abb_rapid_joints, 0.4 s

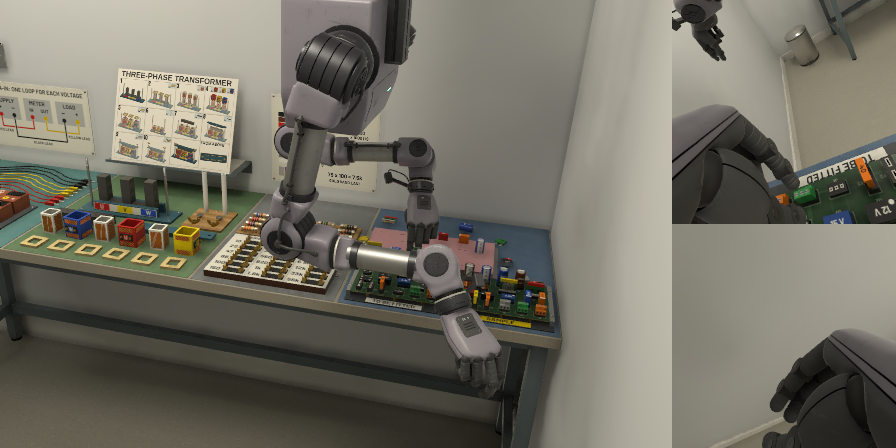R joints -20 -5 111 -37 -59 55, 366 -330 112, 13 -5 -99, 67 -73 13, 17, tips 15 31 124, 22 63 125, 5 62 125, -11 40 66, -27 38 59. L joints -43 -6 139 33 -88 -75, 148 153 111, -3 -1 -100, -30 95 -1, 5, tips 15 -33 125, 22 -62 127, 5 -43 77, -11 -40 66, -27 -38 59. Torso joints 608. Base. Camera 362 -1291 844, -25 87 -42, 96 29 3
T_ROB_R: MoveAbsJ [-19.8,-4.7,111.1,-37.1,-59.5,55.5], vmax, fine, tool0;
T_ROB_R: g_MoveTo 16.6;
T_ROB_R: Set_thumb [14.6,31.1,124.0];
T_ROB_R: Set_index [21.9,62.9,125.0];
T_ROB_R: Set_middle [5.0,62.4,125.3];
T_ROB_R: Set_ring [-11.3,39.8,65.8];
T_ROB_R: Set_little [-27.1,37.9,59.1];
T_ROB_L: MoveAbsJ [-43.2,-5.6,138.7,32.5,-87.8,-75.3], vmax, fine, tool0;
T_ROB_L: g_MoveTo 4.6;
T_ROB_L: Set_thumb [14.9,-32.7,125.3];
T_ROB_L: Set_index [21.7,-61.7,127.2];
T_ROB_L: Set_middle [5.0,-43.0,77.4];
T_ROB_L: Set_ring [-11.3,-40.3,65.7];
T_ROB_L: Set_little [-27.1,-37.8,59.5];
Set_torso [607.5];
Set_base [0.0,0.0,0.0];

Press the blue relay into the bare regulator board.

T_ROB_R: MoveAbsJ [-19.8,-4.7,111.0,-37.1,-59.4,55.5], vmax, fine, tool0;
T_ROB_R: Set_thumb [14.7,31.5,123.8];
T_ROB_R: Set_index [22.0,63.6,125.3];
T_ROB_R: Set_middle [5.0,62.3,125.4];
T_ROB_R: Set_ring [-11.3,39.7,65.9];
T_ROB_R: Set_little [-27.3,37.8,58.5];
T_ROB_L: MoveAbsJ [-43.2,-5.6,138.7,32.6,-87.7,-75.3], vmax, fine, tool0;
T_ROB_L: g_MoveTo 96.0;
T_ROB_L: Set_thumb [14.9,11.9,123.0];
T_ROB_L: Set_index [25.7,-105.6,123.9];
T_ROB_L: Set_middle [5.0,-100.1,126.0];
T_ROB_L: Set_ring [-11.7,-40.2,65.9];
T_ROB_L: Set_little [-27.4,-37.7,59.6];
Set_base [-0.1,0.2,0.0];
